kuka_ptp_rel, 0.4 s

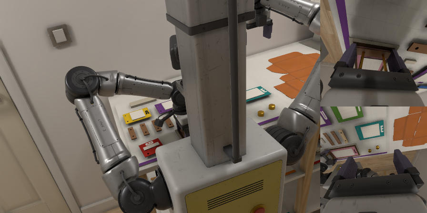R joints 164 49 -133 89 -48 110 -150, 402 -372 273, 0 0 -100, 0 -100 0, 94. L joints 133 14 -103 126 125 -67 9, 290 -9 26, 0 0 -100, 100 0 0, 79. Torso joints 87. Base. Camera -511 232 684, 83 -17 -53, -30 -94 -16

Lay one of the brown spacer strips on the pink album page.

L: GRIP(94.0)
